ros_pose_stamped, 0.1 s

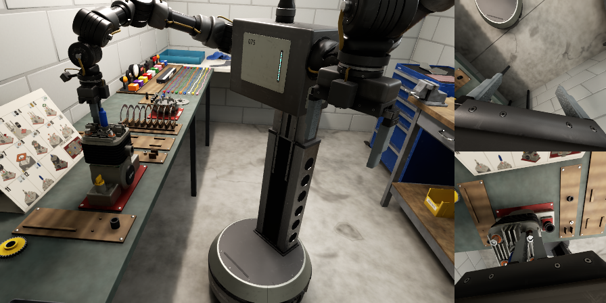R 639 -232 1064, 0 0 -100, -60 -80 0, 12. L 440 485 1226, 0 0 -100, 0 100 0, 110. Base. Camera 866 689 1442, -57 -66 -49, -77 63 5
right_pose: {position: {x: 0.6389, y: -0.2324, z: 1.0638}, orientation: {x: 0.948, y: -0.319, z: 0.001, w: 0.001}}
right_gripper: {position: 0.0119}
left_pose: {position: {x: 0.4398, y: 0.4853, z: 1.2261}, orientation: {x: 0.000, y: -1.000, z: 0.000, w: 0.000}}
left_gripper: {position: 0.1100}
base: {forward: 0.0000, left: 0.0000, turn_left: 0.000}

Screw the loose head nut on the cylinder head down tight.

right_pose: {position: {x: 0.6372, y: -0.2313, z: 1.0636}, orientation: {x: 0.823, y: -0.568, z: -0.002, w: -0.001}}
right_gripper: {position: 0.0000}
left_pose: {position: {x: 0.4393, y: 0.4855, z: 1.2262}, orientation: {x: 0.000, y: -1.000, z: 0.000, w: 0.000}}
base: {forward: 0.0002, left: 0.0000, turn_left: 0.000}
